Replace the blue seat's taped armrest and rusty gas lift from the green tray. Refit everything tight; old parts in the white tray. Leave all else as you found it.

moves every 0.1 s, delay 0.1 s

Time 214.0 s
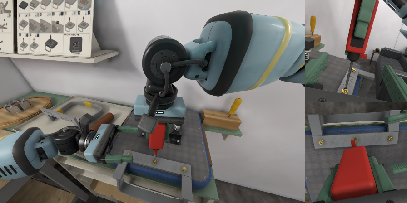C535 R504563294499600502400499505042e582508286 L487571295600500495495500400090e368562257 E500535

hold
hold
hold
hold
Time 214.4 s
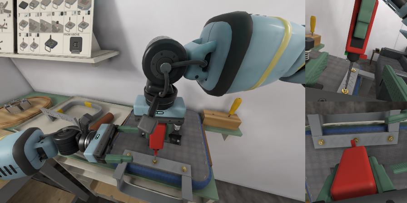C535 R505563294499600502400499505042e582508286 L487570295600500495495500400090e368562257 E500535

hold
hold
hold
hold
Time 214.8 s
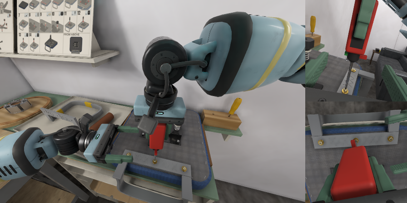C535 R504564294499600502400499505042e582508286 L487570295600500495495500400090e368562256 E500535

R501506500
hold
hold
hold
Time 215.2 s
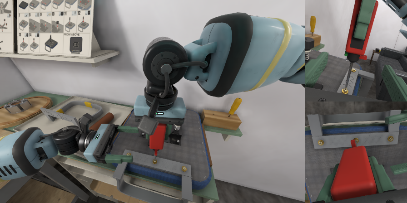C535 R505564294499600502400499505042e582508286 L487570295600500495495500400090e368562257 E500535

hold
hold
R500505500
hold
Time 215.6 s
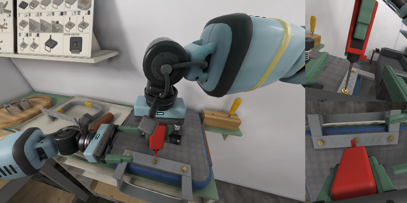C535 R505564294499600502400499505042e582508286 L487570295600500495495500400090e368562256 E500535

R500506500
hold
hold
hold
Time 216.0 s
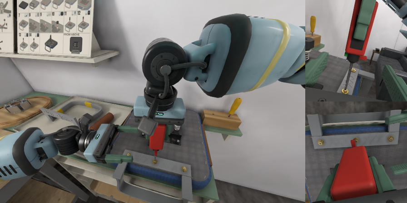C535 R504564294499600502400499505042e582508286 L487570295600500495495500400090e368562256 E500535

hold
hold
hold
hold
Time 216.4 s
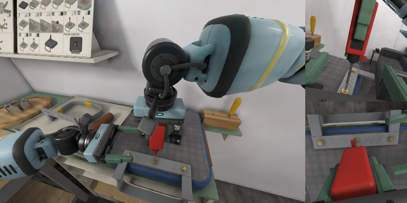C535 R504564294499600502400499505042e582508286 L487570295600500495495500400090e368562256 E500535

hold
R501505500
hold
hold
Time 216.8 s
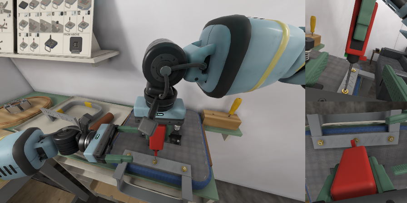C535 R505564294499600502400499505042e582509286 L487570295600500495495500400090e368562256 E500535

hold
R500505500
hold
hold
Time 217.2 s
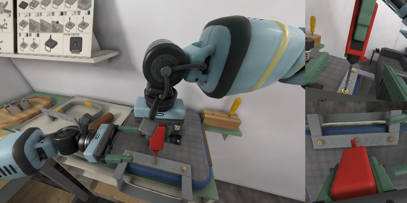C535 R504565294499600502400499504042e582509286 L487570295600500495495500400090e368562257 E500535

hold
hold
hold
hold
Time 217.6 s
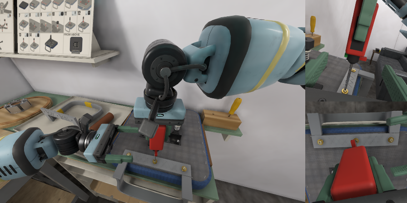C535 R504564293500600502400500503042e582509286 L487570295600500495495500400090e368562257 E500535

R501502501499501500500
R501499501499499500500
R501497501499497499500
R500494500500496499500
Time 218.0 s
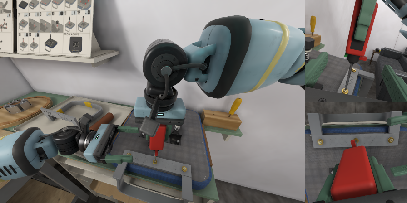C535 R505564293499600501400499501042e582509286 L487570295600500495495500400090e368562256 E500535

R500488499500497499500
R500484499
R500488500
hold
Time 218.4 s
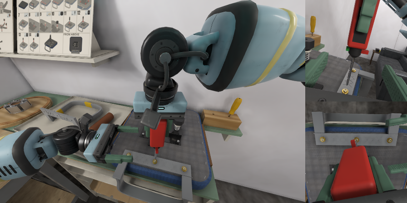C535 R505559293500600501400500498042e582507285 L487570295600500495495500400090e368562256 E500535

hold
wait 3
R499500500
hold
hold
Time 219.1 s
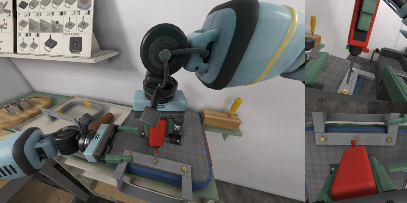C535 R504559293500600501400500498042e582507285 L487570295600500495495500400090e368562256 E500535

hold
L517501501500498500500
L533501503500495500500
L539501503500495500500
L536501503500496500500
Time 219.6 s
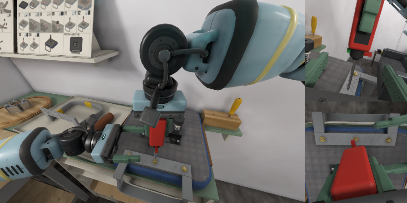C535 R504560293500600501400500498042e582507285 L496571296600500499499500400090e373565263 E500535

L532501502
L526500504
L515500508
L505501512e506495508
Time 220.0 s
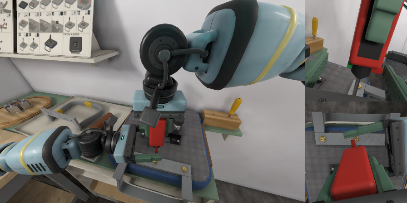C535 R504559293500600501400500498042e581507286 L509571297600500502502500400090e382567272 E500535

L500500508e502495504
L498500503
L492500494
L483500490
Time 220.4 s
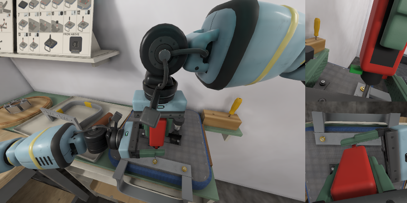C535 R504559293500600501400500498042e582507285 L509571299600500502502500400090e381566271 E500535

L472500491
L463500493
L459500495
L462500496
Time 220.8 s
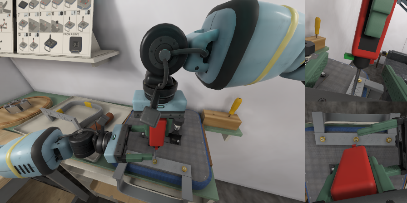C535 R504559293500600501400500498042e582507285 L496571296600500502502500400090e370564259 E500535

L477499498
L492500499
hold
hold
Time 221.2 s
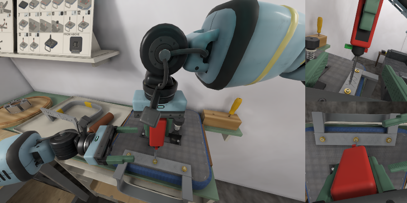C535 R504559293500600501400500498042e582507286 L487571295600500502502500400090e367562254 E500535

R522496503500504500500e523497492 L487489507
R544494507500508501500e542498485 L474478514
R555492508500510501500 L469473516
R555494509500510500500 L470473516500500501500
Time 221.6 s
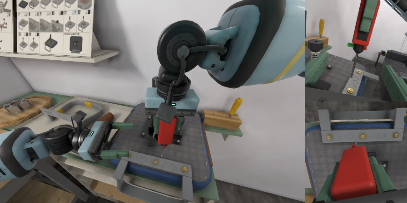C535 R516558295499600501400499506042e596508280 L480565299600500502502500400090e364557250 E500535

R552494512500509500500 L469473517
R550495516500508500500e538510480 L469474517e494484491
R549496521500507499500e531508481 L469474516
R547497526500505499500 L469473516
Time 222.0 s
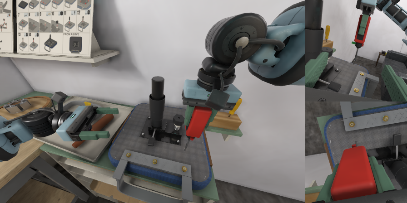C535 R539556301499600501402499519042e613512272 L467553306600500502502500400090e361550246 E500535

R543499532500504500500 L468473517
R540501537 L471476516
R537502541500501499500 L482485510
R535502542e500506503 L494495503
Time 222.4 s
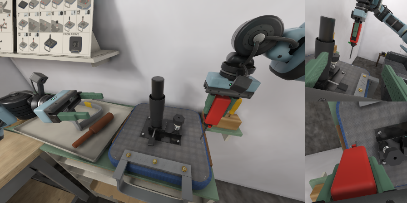C535 R557556315499600500403499523042e619517270 L454542312600500502502500400090e360548245 E500535

R533502543e497505505
R533502543e495504506
R533503543e491504510 L500500500
R533503543e488505512
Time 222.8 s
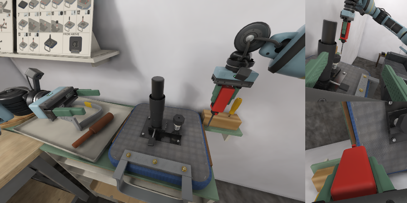C535 R572557333499600500403499524042e616520273 L453542312600500502502500400090e360548245 E500535

R533503543501500499500e483503515
R532503542e479504517
R529501539e475503518
R525502534e471502520
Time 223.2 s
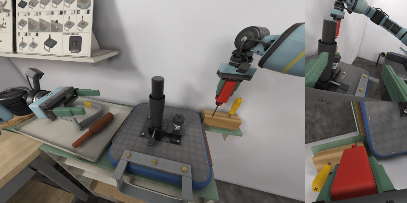C535 R586559351499600500403499524042e608521280 L453541312600500502502500400090e360548245 E500535

R521502528501500499500
R511499516
hold
hold
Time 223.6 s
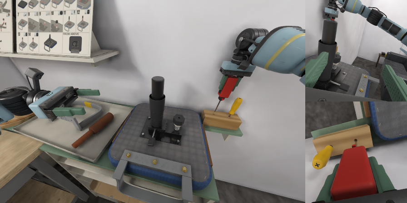C535 R593560360499600500403499524042e600522285 L453542312600500502502500400090e360548244 E500535

hold
hold
hold
R498498500
R498498500
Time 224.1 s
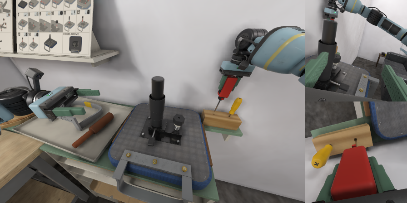C535 R593559360499600501403499524042e600522285 L453542312600500502502500400090e360548245 E500535

hold
hold
R501509499
R501519498
